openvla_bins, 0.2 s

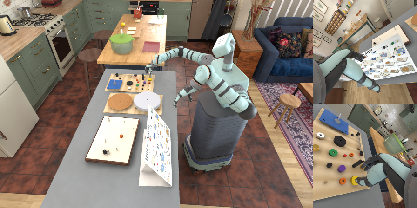R -68 -285 1758, -2 73 68, -75 -46 47, 30, tips 13 18 105, 20 61 105, 6 61 105. L 146 -7 1041, -1 73 68, 92 -26 29, 81, tips 13 10 103, 18 -89 104, 3 -90 105. Base. Camera 1089, 1 -74 -68

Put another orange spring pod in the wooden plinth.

128 130 127 128 128 128 96 128 128 128 128 128 128 128 128 128 128 128 128 128 128 128 255 128 128 128 128 128 128 128 128 128 128 128 128
